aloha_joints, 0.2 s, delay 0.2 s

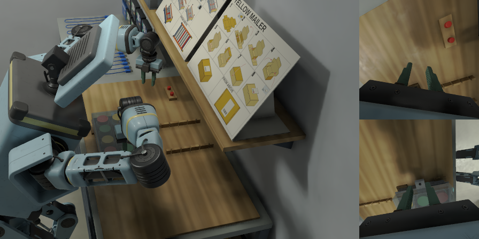R joints 141 34 -96 129 -71 83 3, 353 -104 146, 0 0 -100, -100 0 0, 32. L joints 127 58 -90 94 95 -97 -89, 533 360 130, 0 0 -100, 81 -58 0, 36. Torso joints 386. Base. Camera 109 -1213 1208, 28 73 -62, 95 -30 8
[2.220, 1.006, -1.572, 1.633, 1.663, -1.689, -1.558, 0.33, 2.469, 0.591, -1.677, 2.249, -1.240, 1.456, 0.053, 0.29, 0.386, 0.000, 0.000, 0.000]

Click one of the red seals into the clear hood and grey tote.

[2.202, 0.758, -1.587, 1.141, 1.630, -1.677, -1.722, 0.33, 2.481, 0.937, -1.734, 2.372, -1.281, 1.519, -0.162, 0.29, 0.386, 0.000, 0.000, 0.000]
